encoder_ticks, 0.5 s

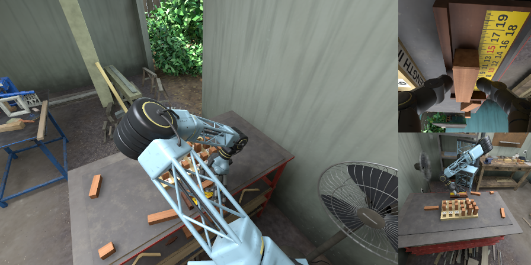R joints -53 58 -65 122 74 88 93, 521 165 62, -28 48 -83, -86 -50 0, 37, tips 0 -31 175, 30 117 164, 0 29 177, -30 115 164. Torso joints 492. Base. Camera 25 202 823, 76 -1 -65, -2 -100 0
1444,2705,1312,3441,2887,3045,3108,37,0,-31,175,30,117,164,0,29,177,-30,115,164,492,0,0,2048

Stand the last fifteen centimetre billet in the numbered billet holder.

1580,2734,1368,3372,2859,3141,3062,39,0,-32,175,30,125,157,0,30,177,-30,124,157,493,0,0,2048
